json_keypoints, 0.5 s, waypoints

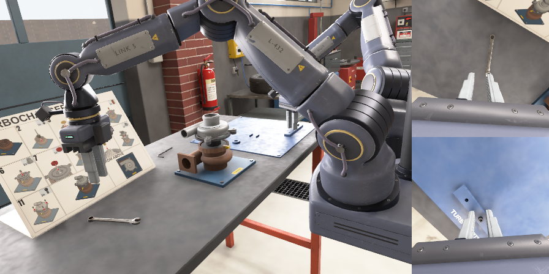R 397 -318 27, 0 0 -100, 87 -50 0, 20. L 509 479 139, 0 0 -100, 43 -90 1, 22. Base. Camera -55 775 394, 61 -73 -32, -78 -61 -10
{"right": {"points": [396.6, -318.4, 146.5, 379.0, -308.2, 26.5, 414.1, -328.3, 26.5]}, "left": {"points": [508.8, 479.9, 258.7, 518.1, 460.5, 138.8, 500.0, 498.2, 138.6]}, "base": [0.0, 0.0, 0.000]}

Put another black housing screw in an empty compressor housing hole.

{"right": {"points": [396.7, -318.4, 146.9, 387.8, -313.2, 26.9, 405.5, -323.3, 26.9]}, "left": {"points": [508.7, 480.3, 258.6, 517.9, 460.8, 138.7, 500.1, 498.7, 138.5]}, "base": [0.2, 0.7, 0.000]}
